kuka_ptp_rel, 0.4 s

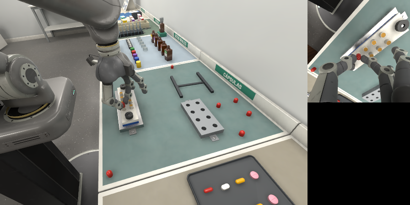R joints 102 40 109 142 -64 72 -26, 349 -50 75, -1 0 -100, 74 68 0, 9, tips 0 -17 175, 30 96 176, 0 15 177, -30 95 176. Torso joints 665. Base. Camera 361 -472 407, 18 74 -65, 96 -28 -6

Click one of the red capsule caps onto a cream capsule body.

PTP_REL {A1 -1.18, A2 -0.29, A3 -1.95, A4 0.55, A5 -0.47, A6 -1.75, A7 1.13}
GRIP(0.0)
